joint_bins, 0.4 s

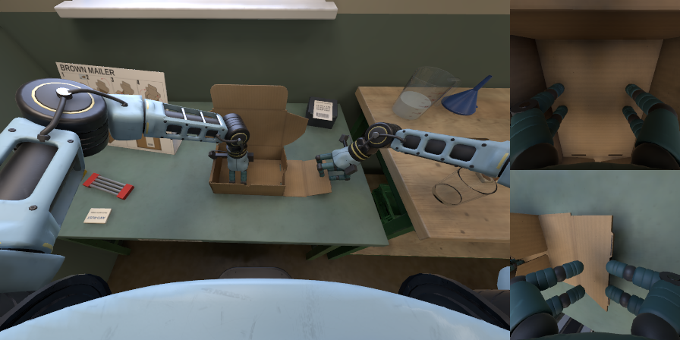R joints 90 63 -117 97 -66 49 -67, 456 -242 32, 2 45 -90, -5 -89 -45, 25, tips 19 -20 109, 19 20 109, -19 21 109, -19 -21 109. L joints 93 16 -121 86 -84 60 65, 465 49 16, 0 0 -100, 100 -5 0, 84, tips 18 50 131, 19 -50 131, -19 -50 131, -19 51 131. Torso joints 697. Base. Head 0 57. Camera 118 -5 584, 54 0 -84, 0 -100 0

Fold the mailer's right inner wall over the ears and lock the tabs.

137 127 130 138 124 133 143 44 128 128 128 128 128 128 128 128 128 128 128 128 128 128 128 128 128 128 128 187 128 128 128 128 128 128 128 128 128 128 128 128 128 128 128 128 128 128
